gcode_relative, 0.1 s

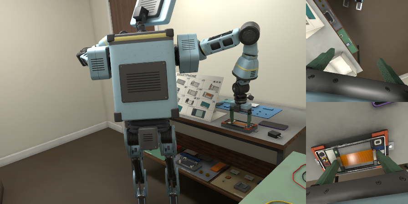R -29 -529 37, 1 0 -100, -72 -70 0, 95. L 400 163 364, 0 0 -100, 0 100 0, 110. Base. Camera -1405 -126 613, 96 7 -29, 4 -100 -9

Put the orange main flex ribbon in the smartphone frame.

T1 G91 G1 X0.0 Y0.0 Z0.0 A-0.1 B0.1 C0.0 S110.0
